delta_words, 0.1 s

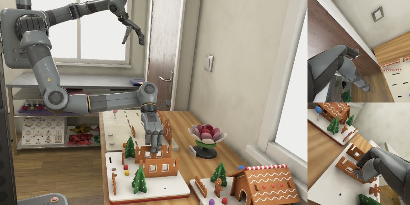R 35 431 828, 1 100 -5, 23 -5 -97, 2, tips 17 36 123, 24 54 124, 6 54 124, -14 43 56. L -115 84 1462, 0 100 0, -89 0 -47, 96, tips 17 13 122, 29 -106 123, 6 -107 125, -18 -107 121. Base. Camera 513, 2 29 96, 100 -8 0

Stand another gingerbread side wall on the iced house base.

R down 4 away 1 close 1t501510497i499494498m500497498r500500500 L right 0 B500500500
